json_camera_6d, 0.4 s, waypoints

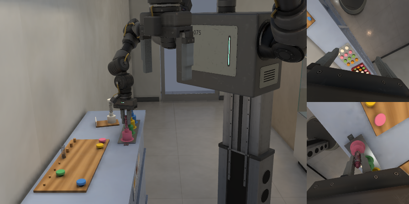R -136 99 1656, 3 96 28, -93 -8 37, 19. L 27 -67 702, 3 96 28, 66 19 -73, 110. Base. Camera 657, -3 -96 -28
{"right": {"position": [-0.136, 0.099, 1.656], "rotation": [-0.375, 0.269, -0.887, -0.927, -0.079, 0.368], "gripper": 0.019}, "left": {"position": [0.027, -0.067, 0.702], "rotation": [0.749, -0.207, 0.629, 0.662, 0.190, -0.725], "gripper": 0.110}, "base": [0.000, 0.000, 0.000]}

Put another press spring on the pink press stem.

{"right": {"position": [-0.136, 0.099, 1.656], "rotation": [-0.374, 0.269, -0.888, -0.927, -0.078, 0.367], "gripper": 0.036}, "left": {"position": [0.027, -0.067, 0.702], "rotation": [0.749, -0.207, 0.629, 0.662, 0.190, -0.725], "gripper": 0.110}, "base": [0.000, 0.000, 0.000]}
